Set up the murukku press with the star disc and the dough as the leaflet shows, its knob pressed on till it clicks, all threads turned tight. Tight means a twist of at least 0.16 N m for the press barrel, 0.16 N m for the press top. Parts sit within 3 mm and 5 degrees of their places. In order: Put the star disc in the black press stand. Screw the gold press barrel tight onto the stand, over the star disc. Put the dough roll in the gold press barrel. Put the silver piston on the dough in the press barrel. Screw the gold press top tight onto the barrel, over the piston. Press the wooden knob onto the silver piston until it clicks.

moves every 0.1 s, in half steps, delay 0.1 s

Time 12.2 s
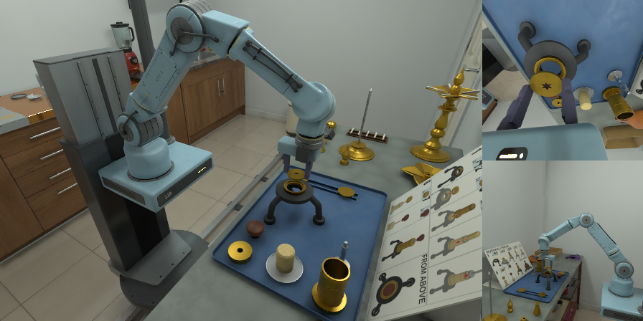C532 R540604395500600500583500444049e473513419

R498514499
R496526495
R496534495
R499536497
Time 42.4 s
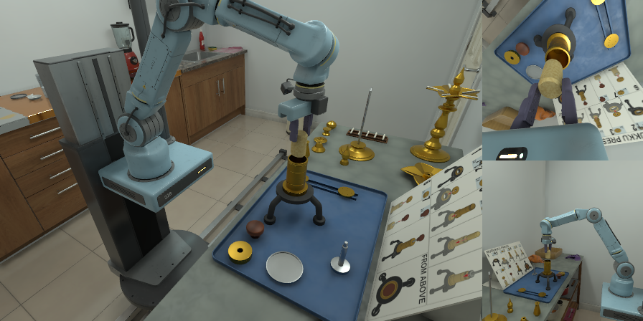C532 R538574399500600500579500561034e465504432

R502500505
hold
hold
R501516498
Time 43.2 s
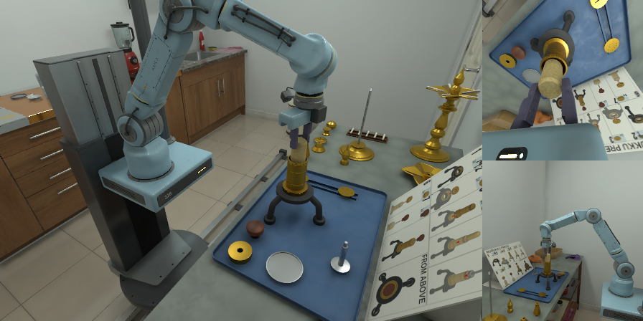C532 R538582400500600500579500562034e467505432

R500540500
R500532500
R500520500
R499510502
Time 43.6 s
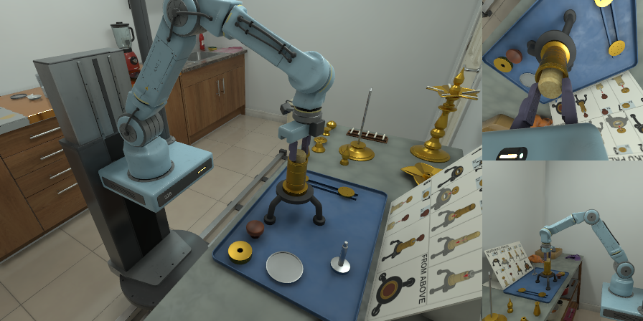C532 R539589400500600500579500562034e469507431

R500502500
hold
hold
R500500500500500500516
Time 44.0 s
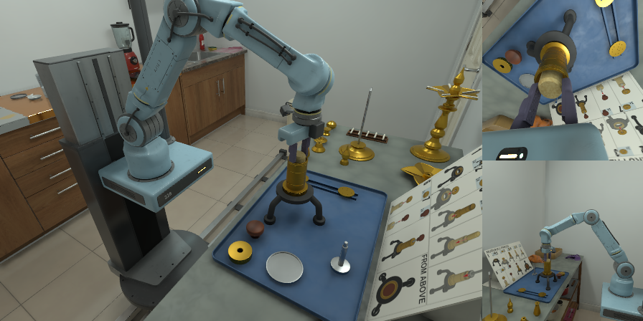C532 R539590400500600500578500562034e470507431

hold
hold
hold
hold
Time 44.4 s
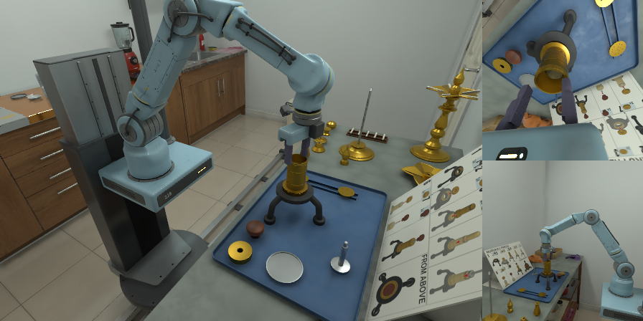C532 R539590400500600500578500562050e470507431

R502500501
R503496502500498500500
R506478494500490500500
R508462477500482500500
R520476440500470500500
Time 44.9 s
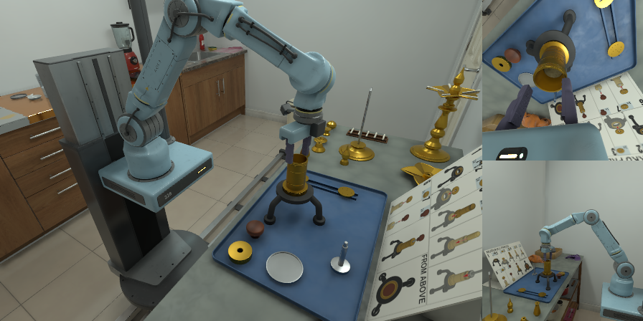C532 R539588400500600500576500564050e470507431

R533506406500458500500
R538538388500454500500
R536554392500454500500
R536562392500454500500
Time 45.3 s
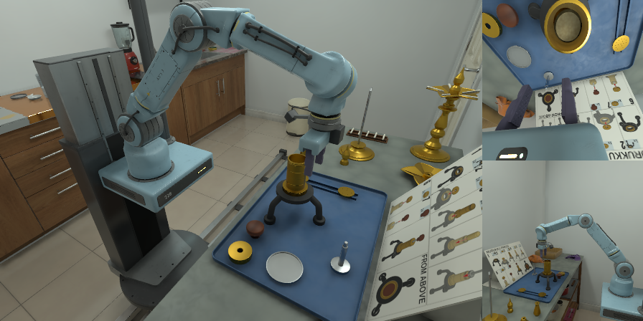C532 R545588382500600500556500583050e476516419

R535566393501454498500
R531566400499454497500
R527564412499458497500
R519558442498470499500
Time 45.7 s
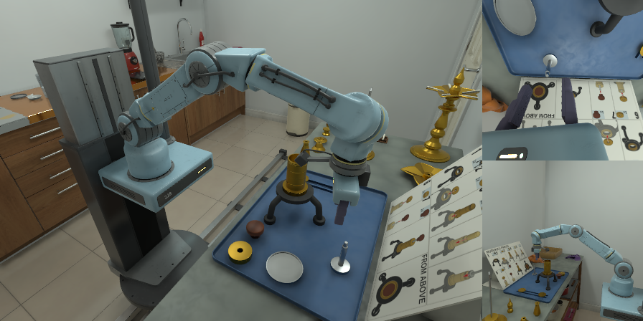C532 R553603357500600500520500598050e486542400

R509546473498484499500
R504524493498492499500
hold
hold
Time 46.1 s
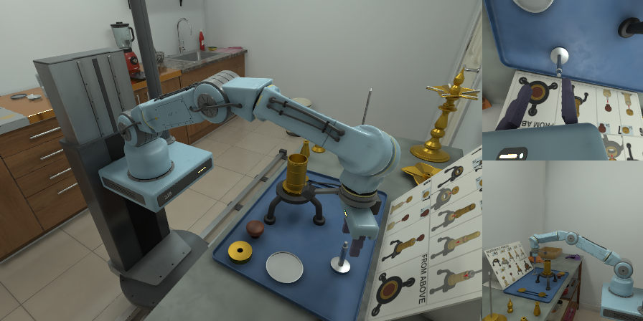C532 R555611352500600500508500600050e488548397

hold
hold
R501520503500502500472
R502540505
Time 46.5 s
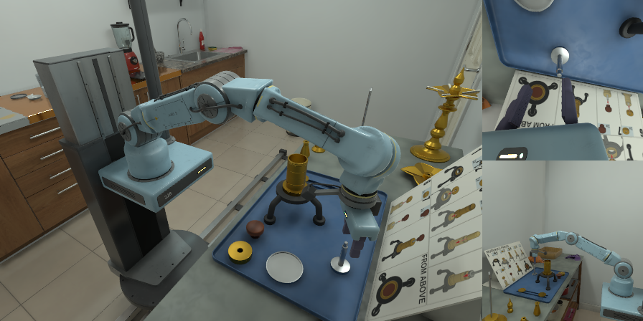C532 R555611352500600500508500600050e488548397

R501556503
R500560500
R500552500
R500538500
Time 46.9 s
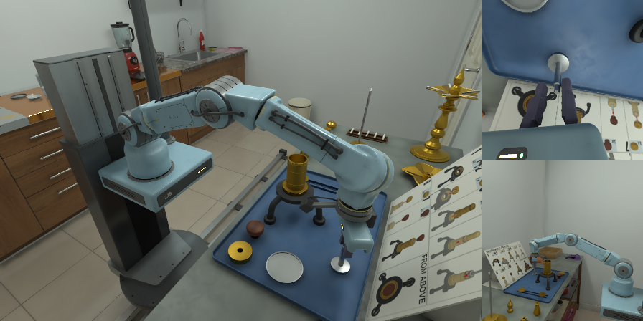C532 R555624352500600500509500600022e489552396

R500518500
hold
hold
hold
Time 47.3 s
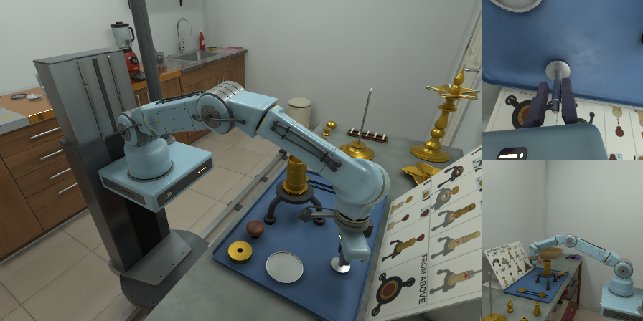C532 R555627352500600500509500600022e490553396

R499500497500500500478
R500500496
hold
hold
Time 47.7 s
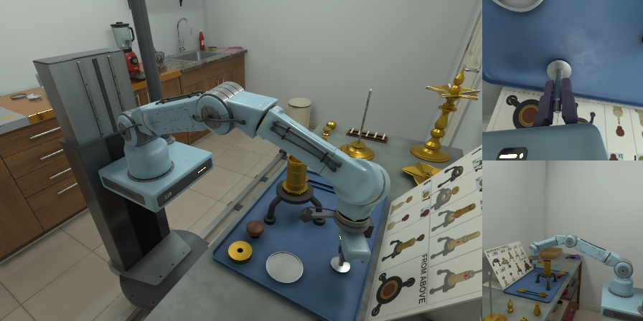C532 R555627352500600500509500600012e490554396

R500500500
hold
hold
R499482502
R496462507502498501500
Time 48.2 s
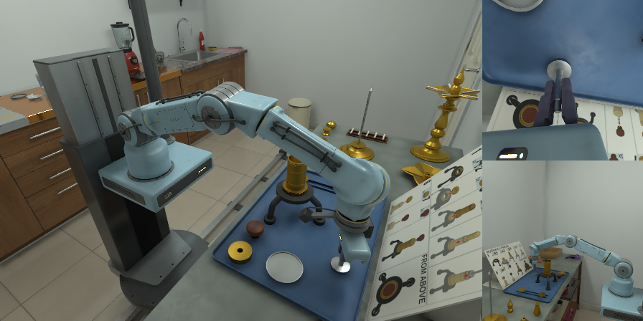C532 R555627352500600500509500600011e489553396

R490436522500492500500
R483420538500486500500
R478406552500478500500
R476404555500472500500
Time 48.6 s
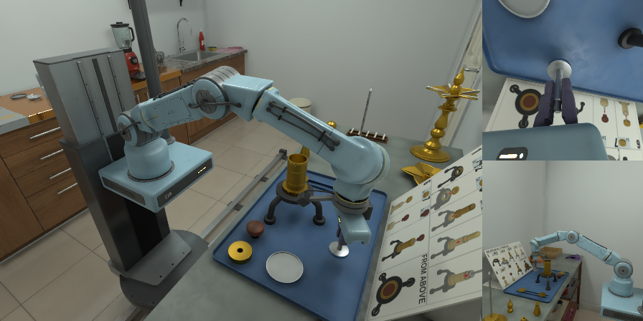C532 R552612358500600500501500600011e484538401

R474402559500470500500
R473402560500470500500
R473406563500470500500
R472410565500470500500
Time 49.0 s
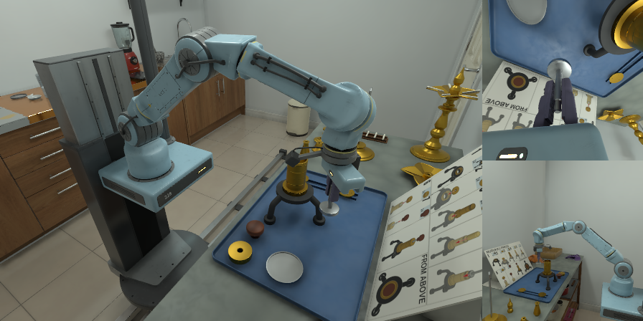C532 R547591370500600500479500598011e475521410

R466426575500470500500
R462442587500470500500
R462466587502472501500
R465486577502476501500
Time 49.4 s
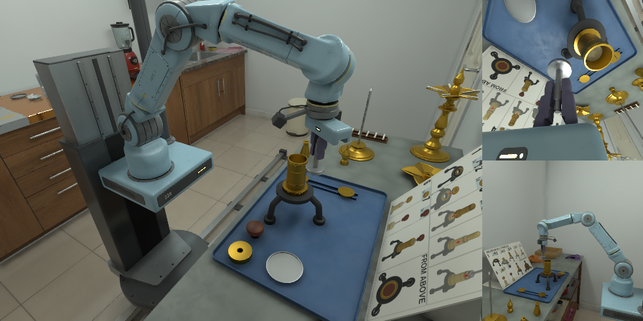C532 R540578385500600500460500592011e467510417

R475498557500484500500
R484500537500492500500
R493500517
R499500506
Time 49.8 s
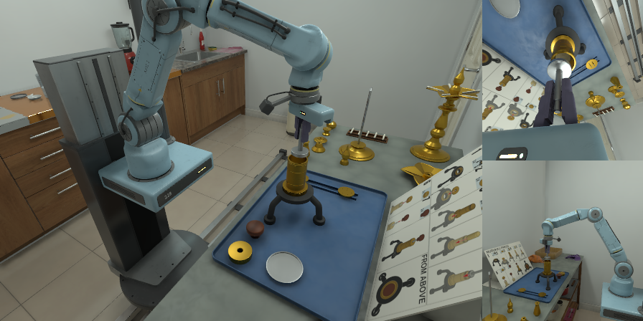C532 R535576398500600500448500586011e460503424

hold
hold
R500514500
R500526500
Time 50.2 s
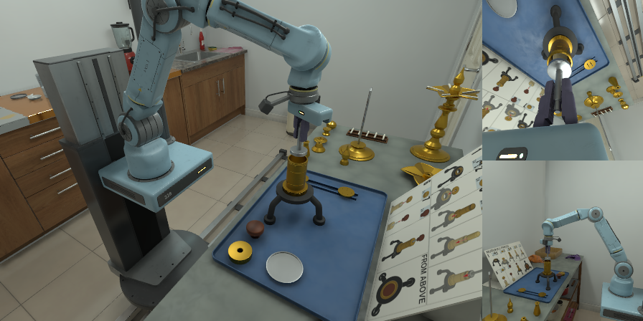C532 R534576399500600500448500586011e460503424

R500526500
R500518500
hold
hold
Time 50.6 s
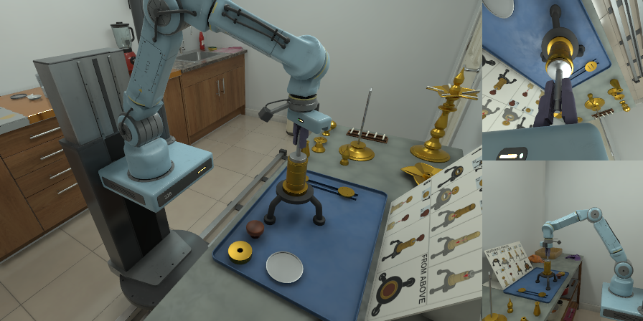C532 R534581399500600500448500586011e461504423

hold
R500514500
R501528498
R500532500
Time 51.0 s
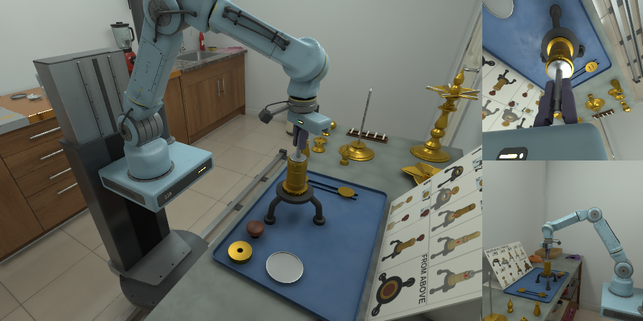C532 R534583399500600500448500586011e461504423

R500524500
R500514500
R500504500
hold
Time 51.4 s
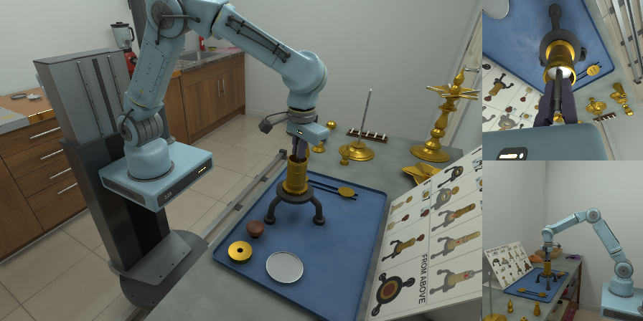C532 R535588399500600500448500586011e463505422

hold
R500502500500500500540
R500502500500500500540
R500500500500500500540
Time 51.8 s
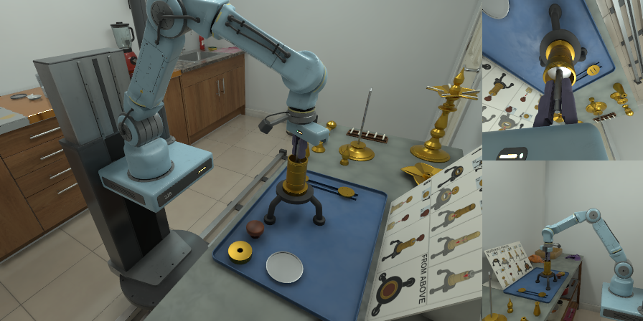C532 R534588399500600500448500586014e463505422

R500500500500500500540
R500500500500500500531
hold
hold
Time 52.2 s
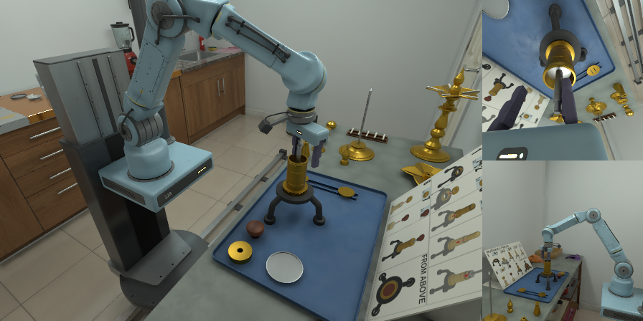C532 R534589399500600500448500586067e463505422

hold
hold
R498500503
R496496507
R496476507500494500500
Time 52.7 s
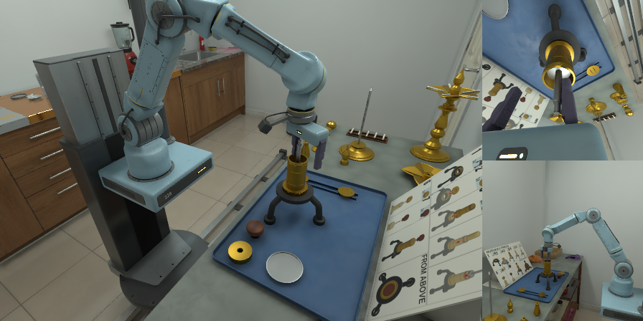C532 R534589399500600500448500586069e463505422

R495454502500488500500
R485426489500478500500
R473416475500470500500
R448458454500466500500
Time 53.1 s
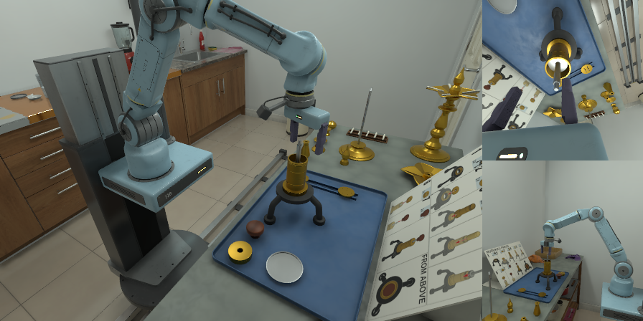C532 R532576398500600500438500578069e459503424

R427518438500462500500
R423560433500460500500
R429578439500462500500e471504458
R434590442500462500500
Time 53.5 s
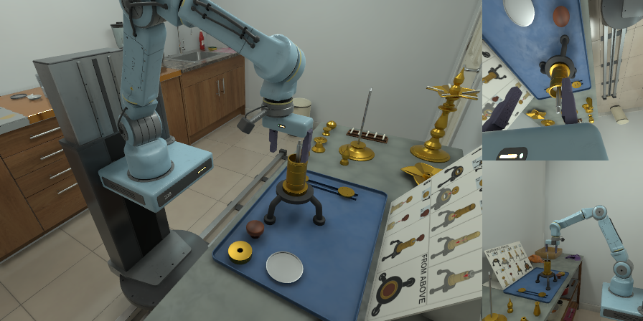C532 R517581386500600500418500558069e450500421

R436592443500462500500
R438590444498462499500
R436590443498462499500
R436590443500462500500
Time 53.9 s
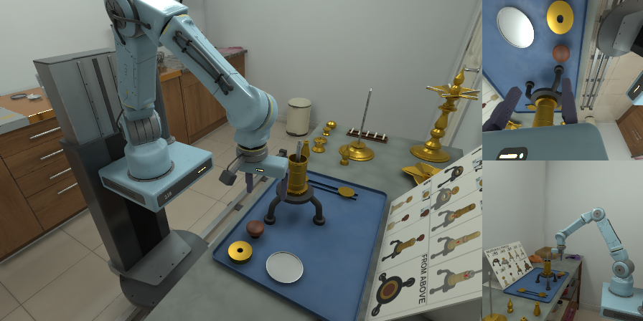C532 R503601373500600500405500531069e445503410

R439590445500462500500
R444588450500466500500
R454578460498474499500
R473562475498484499500
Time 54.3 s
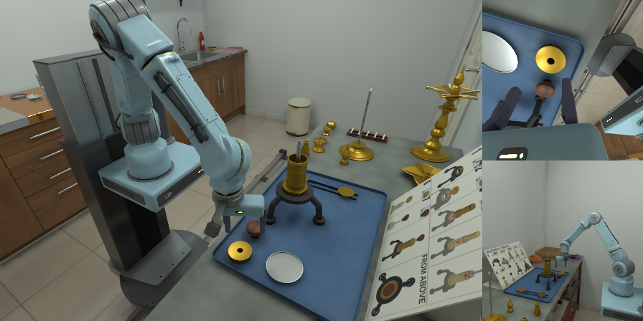C532 R490621362500600500400500505069e442510396

R488542489500494500500
R498522496500498500500
hold
R500500500
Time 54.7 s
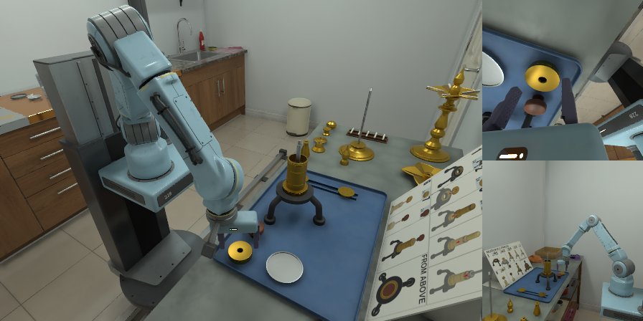C532 R487629360500600500400500499069e443516389

hold
R500502500
R502516504
R506530506
R505532503
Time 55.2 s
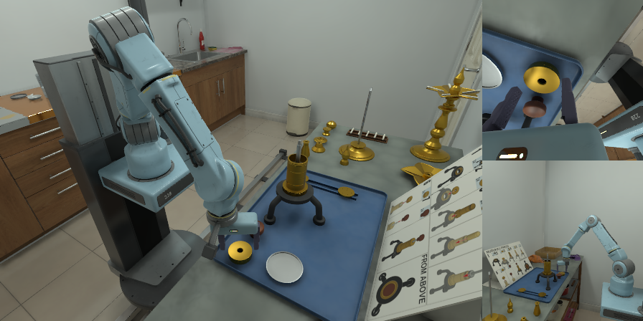C532 R488632360500600500400500500069e444517388

R503526502
R499516502
hold
R500500500
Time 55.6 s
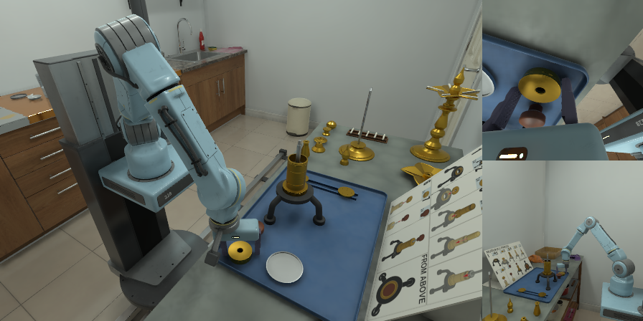C532 R488636360500600500400500500069e446519387

hold
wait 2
R503500499500500500460
R504500500500500500460
R504500500500500500460
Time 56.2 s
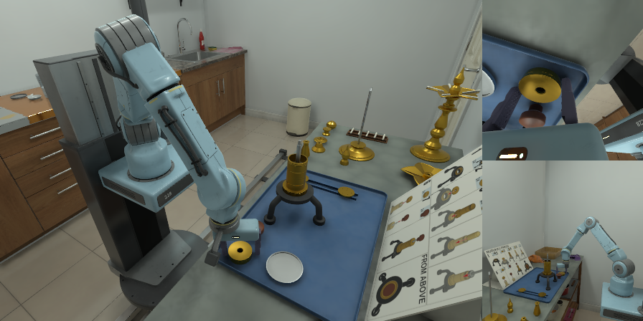C532 R488636360500600500400500500069e446520387

R503500499500500500460
R500500500500500500490
R500500500500500500490
R500500500500500500490
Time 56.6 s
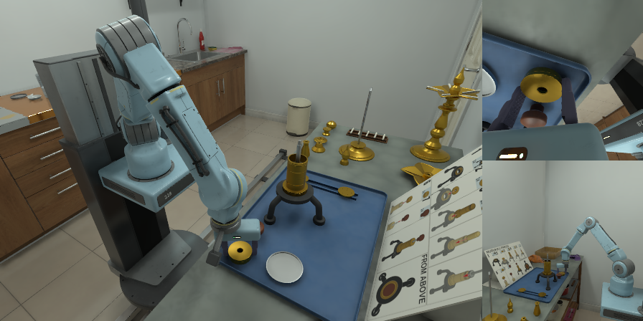C532 R489636360500600500400500500059e447520387

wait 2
R500482500
R502460501
R506428506500496500500
R515406511500490500500
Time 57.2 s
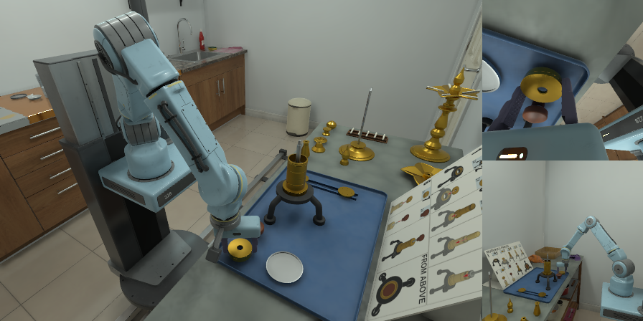C532 R489632360500600500400500500059e445517389

R524392518500484500500
R532392525500478500500
R537392528500476500500
R538392531500474500500
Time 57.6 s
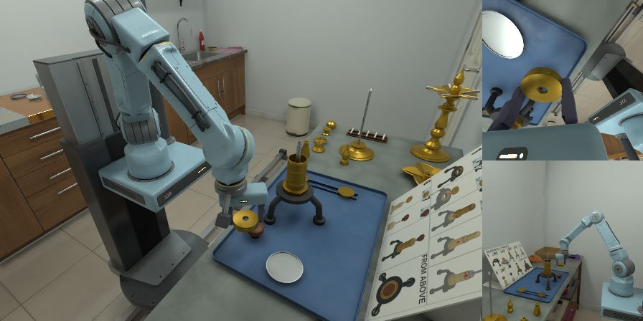C532 R495607365500600500401500486059e439506401

R539392529502474501500
R541394530502474501500
R548402537500474500500
R557412549500474500500
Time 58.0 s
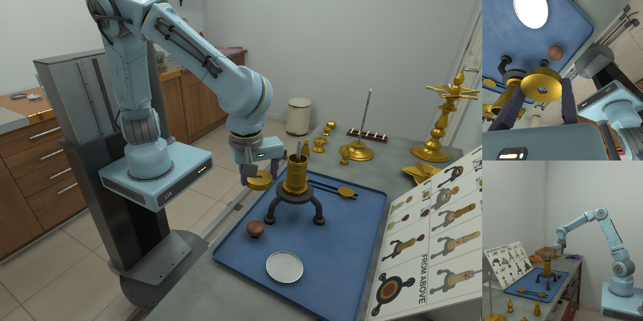C532 R502586370500600500405500469059e438501408

R569438560500474500500
R580462566500476500500
R578484565500478500500
R569500560501480498500
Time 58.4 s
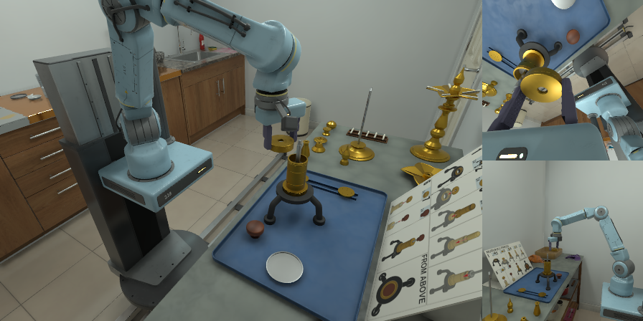C532 R517572383500600500413499451059e444501413

R550504545501488498500
R532502529500496500500
R514500515500498500500
hold
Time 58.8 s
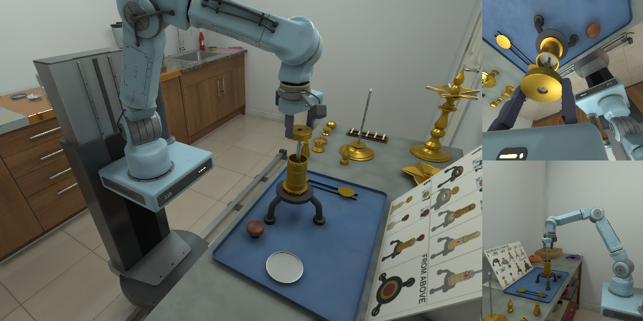C532 R529572393500600500418500443059e451503413

R500500500
hold
hold
R498506499
R498514499
